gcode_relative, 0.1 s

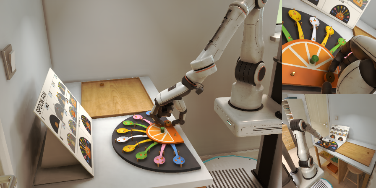R 506 213 29, -1 -1 -100, 96 -28 -1, 14, tips 24 41 155, 25 91 157, 9 61 96, -14 58 84, -31 58 76. Base. Camera 732 1252 627, -10 -91 -39, -99 12 -2

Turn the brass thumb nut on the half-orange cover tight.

G91 G1 X-0.6 Y0.4 Z-0.2 A0.1 B0.2 C6.3 S9.7
M100 (thumb) 0.5 2.8 0.0
M100 (index) 1.0 -3.9 -0.5
M100 (middle) -0.5 0.4 2.2
M100 (ring) 0.0 -0.7 2.9
M100 (little) 0.6 -0.7 3.8
